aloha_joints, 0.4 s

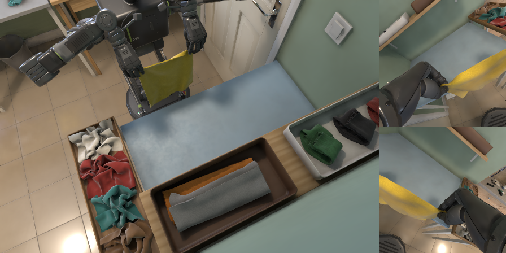R joints 124 43 -71 127 -89 99 -93, 380 -106 260, 0 11 -99, 100 1 0, 0, tips 15 40 124, 22 50 125, 2 47 125, -12 47 122, -28 49 109. L joints 125 46 -71 129 92 -99 86, 377 123 261, 0 -11 -99, -100 0 0, 0, tips 15 -38 125, 21 -52 126, 4 -50 125, -13 -47 122, -28 -49 109. Torso joints 192. Base. Camera 998 -168 1043, -36 16 -92, 45 89 -3
[2.185, 0.806, -1.233, 2.246, 1.611, -1.726, 1.494, 0.00, 0.015, -0.038, 0.125, 0.021, -0.052, 0.126, 0.004, -0.050, 0.125, -0.013, -0.047, 0.122, -0.028, -0.049, 0.109, 2.172, 0.743, -1.231, 2.224, -1.547, 1.734, -1.622, 0.00, 0.015, 0.040, 0.124, 0.022, 0.050, 0.125, 0.002, 0.047, 0.125, -0.012, 0.047, 0.122, -0.028, 0.049, 0.109, 0.192, 0.000, 0.000, 0.000]

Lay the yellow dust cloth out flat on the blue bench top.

[2.126, 0.827, -1.261, 2.325, 1.549, -1.693, 1.540, 0.00, 0.019, -0.069, 0.110, 0.019, -0.032, 0.117, 0.005, -0.041, 0.121, -0.013, -0.047, 0.122, -0.027, -0.049, 0.109, 2.114, 0.762, -1.260, 2.300, -1.610, 1.703, -1.578, 0.00, 0.019, 0.069, 0.110, 0.019, 0.032, 0.117, 0.005, 0.038, 0.120, -0.012, 0.048, 0.122, -0.027, 0.048, 0.110, 0.193, 0.000, 0.000, 0.000]
